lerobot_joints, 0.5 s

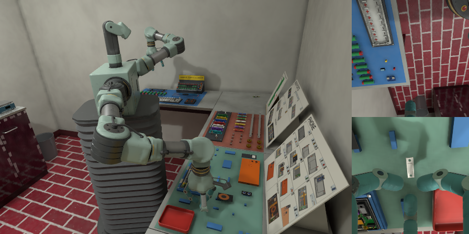R joints 91 83 -111 107 -120 84 -31, 362 -494 828, -1 1 -100, -85 -52 0, 19, tips 0 -18 133, 15 9 132, -15 9 133. L joints 109 24 63 108 21 128 86, 164 587 1123, 0 0 -100, 0 -100 0, 142, tips 0 82 147, 71 -41 147, -71 -41 147. Torso joints 348. Base. Camera 281 -1075 1450, 2 91 -42, 100 -4 -6
{"right_j1.pos": 90.5, "right_j2.pos": 83.4, "right_j3.pos": -110.9, "right_j4.pos": 107.0, "right_j5.pos": -119.9, "right_j6.pos": 83.7, "right_j7.pos": -31.0, "right_grip.pos": 13, "right_thumb_x.pos": 0.0, "right_thumb_y.pos": -17.8, "right_thumb_z.pos": 133.0, "right_index_x.pos": 14.8, "right_index_y.pos": 8.7, "right_index_z.pos": 132.4, "right_middle_x.pos": -15.1, "right_middle_y.pos": 9.0, "right_middle_z.pos": 132.6, "left_j1.pos": 109.0, "left_j2.pos": 23.6, "left_j3.pos": 62.9, "left_j4.pos": 107.8, "left_j5.pos": 21.5, "left_j6.pos": 127.9, "left_j7.pos": 86.4, "left_grip.pos": 100, "left_thumb_x.pos": 0.0, "left_thumb_y.pos": 82.0, "left_thumb_z.pos": 146.6, "left_index_x.pos": 71.1, "left_index_y.pos": -41.1, "left_index_z.pos": 146.5, "left_middle_x.pos": -71.1, "left_middle_y.pos": -41.0, "left_middle_z.pos": 146.5, "t1.pos": 348.0, "forward.pos": 0.0, "left.pos": 0.0, "turn_left.pos": 0.0}

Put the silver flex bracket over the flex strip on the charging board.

{"right_j1.pos": 89.8, "right_j2.pos": 83.1, "right_j3.pos": -111.4, "right_j4.pos": 106.6, "right_j5.pos": -119.9, "right_j6.pos": 82.1, "right_j7.pos": -30.8, "right_grip.pos": 13, "right_thumb_x.pos": 0.0, "right_thumb_y.pos": -16.7, "right_thumb_z.pos": 133.0, "right_index_x.pos": 14.9, "right_index_y.pos": 8.7, "right_index_z.pos": 132.4, "right_middle_x.pos": -14.8, "right_middle_y.pos": 9.3, "right_middle_z.pos": 132.7, "left_j1.pos": 108.9, "left_j2.pos": 23.6, "left_j3.pos": 62.9, "left_j4.pos": 107.9, "left_j5.pos": 21.5, "left_j6.pos": 127.9, "left_j7.pos": 86.4, "left_grip.pos": 100, "left_thumb_x.pos": 0.0, "left_thumb_y.pos": 82.0, "left_thumb_z.pos": 146.6, "left_index_x.pos": 71.1, "left_index_y.pos": -41.1, "left_index_z.pos": 146.5, "left_middle_x.pos": -71.1, "left_middle_y.pos": -41.0, "left_middle_z.pos": 146.5, "t1.pos": 348.1, "forward.pos": 0.0, "left.pos": 0.2, "turn_left.pos": 0.0}
